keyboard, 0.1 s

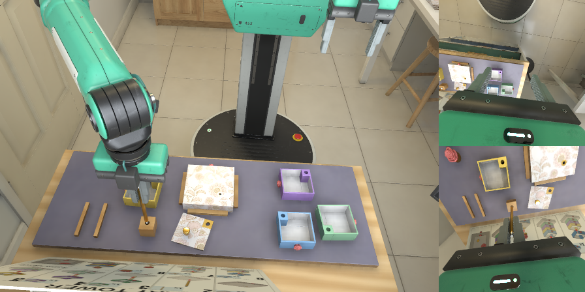R -130 532 363, 0 100 -1, 100 0 -6, 7. L 272 377 628, 0 100 0, 100 0 -8, 82. Base. Camera 1432, 2 74 68, 100 -3 0

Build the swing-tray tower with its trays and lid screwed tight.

R> d9 r5 w4 q3 x2
